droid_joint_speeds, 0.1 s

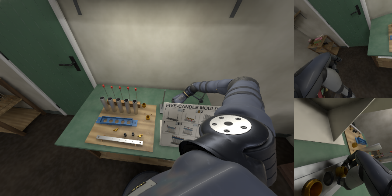R joints 52 77 -95 63 153 -62 -146, 398 -522 39, 29 6 -96, -4 100 5, 17, tips 15 25 124, 15 69 125, 7 45 62, -10 43 56, -22 42 51. L joints 2 79 45 114 85 -102 16, 390 470 463, 0 0 -100, -100 0 0, 72, tips 15 12 123, 16 -105 124, 6 -43 74, -10 -40 66, -22 -39 60. Torso joints 759. Base. Head -35 47. Camera 115 -45 690, 56 -39 -73, -57 -82 0

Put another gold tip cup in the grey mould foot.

[0.00, 0.00, 0.00, 0.00, 0.00, 0.00, 0.00, 0.79, 0.000, -0.017, -0.001, 0.000, 0.014, 0.001, 0.000, 0.000, 0.000, 0.000, 0.000, 0.000, 0.000, 0.000, 0.000, 0.00, 0.00, 0.00, 0.00, 0.00, 0.00, 0.00, 0.25, 0.000, 0.000, 0.000, 0.000, 0.000, 0.000, 0.000, 0.000, 0.000, 0.000, 0.000, 0.000, 0.000, 0.000, 0.000, 0.000, 0.000, 0.000, 0.00, 0.00, 0.00]
